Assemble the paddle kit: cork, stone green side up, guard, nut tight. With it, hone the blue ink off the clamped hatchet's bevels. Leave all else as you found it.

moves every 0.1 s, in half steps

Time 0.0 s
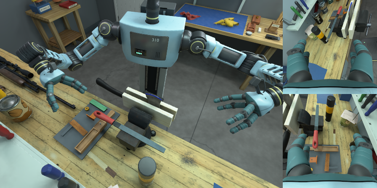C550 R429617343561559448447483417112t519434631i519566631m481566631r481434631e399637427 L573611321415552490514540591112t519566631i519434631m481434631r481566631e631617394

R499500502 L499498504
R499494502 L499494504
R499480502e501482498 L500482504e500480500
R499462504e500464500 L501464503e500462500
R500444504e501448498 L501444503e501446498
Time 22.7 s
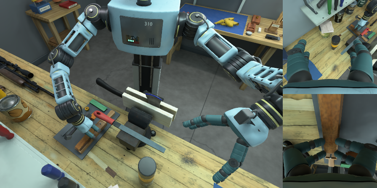C550 R437677334517598503417513553019t519483607i519518608m481518609r481483609e399616404 L539591284429567477469499595112t519566631i519434631m481434631r481566631e593593362

R499500502498500499500
hold
hold
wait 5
R501502503505498498500
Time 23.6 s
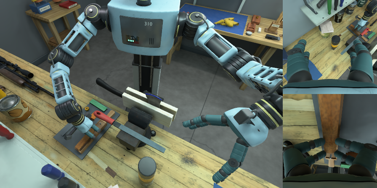C550 R437677334518598502417514553019t519483607i519518608m481518609r481483609e399616404 L539591284429567477469499595112t519566631i519434631m481434631r481566631e593593362

R504504501509498495500m500495498
R504508501509498495500
R502508501
R499506502
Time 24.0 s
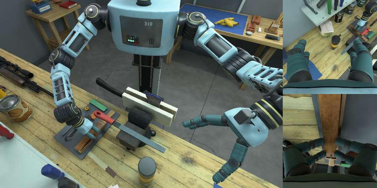C550 R438678334520598507416513553019t519483607i519518608m481518610r481483609e401617402 L539591284429567477469499595112t519566631i519434631m481434631r481566631e593593362

R497504503
Rm500495497
R495500502501500503500
R497502501504500506500
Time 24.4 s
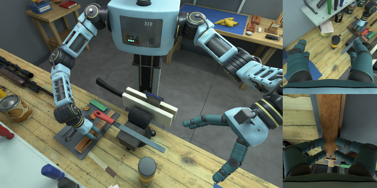C550 R437679334520598507416513553019t519483607i519518608m481518610r481483609e401617402 L539591284429567477469499595112t519566631i519434631m481434631r481566631e593593362

R499504502508498512500
R501506503509498514500
R499506502509498516500
R502506501507498514500
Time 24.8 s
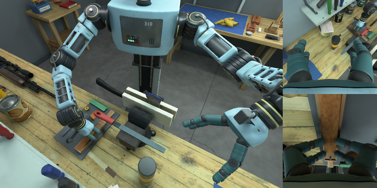C550 R437680334513598512415505553019t519483607i519518608m481518610r481483609e404616399 L539591284429567477469499595112t519566631i519434631m481434631r481566631e593593362

hold
R501502503504498506500
R499500502501500503500
hold
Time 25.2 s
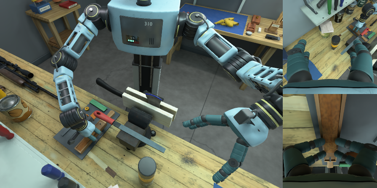C550 R437681334508599515415499552019t519483607i519518608m481518610r481483609e406616397 L539591284429567477469499595112t519566631i519434631m481434631r481566631e593593362

hold
hold
R499498504i500499500m500496498r500503498
R499494504m500499499r500501499
R495478502497500501500t500499500i500501500m500501500r500499500
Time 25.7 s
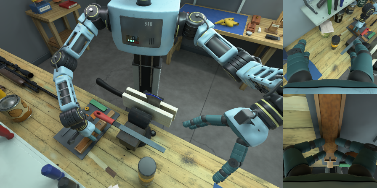C550 R437680334508599514415499552019t519483607i519518608m481518610r481483609e406616398 L539591284429567477469499595112t519566631i519434631m481434631r481566631e593593362

R488462497495500502500t500497500i500503500m500504500r500496500
R468454489488500508500t500494500i500505500m500506500r500494500
R451458483480500511500t500492502i500506502m500508501r500491501
R445466480478500511500t500494503i500505503r500493502
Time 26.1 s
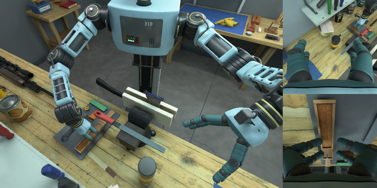C550 R432674332504600507415500552031t519476609i519523609m481524610r481477610e402613399 L539591284429567477469499595112t519566631i519434631m481434631r481566631e593593362

R453474483481498510500i500504502
R471484491r500498501
R484490496494500504500
hold
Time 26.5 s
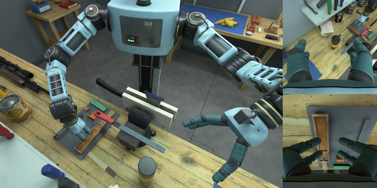C550 R427671329500600500415500552035t519474610i519526610m481526610r481474611e399611401 L539591284429567477469499595112t519566631i519434631m481434631r481566631e593593362

R499498502
hold
hold
Rt500498503i500502503m500502503r500498502
Rt500489512i500511512m500511512r500490511
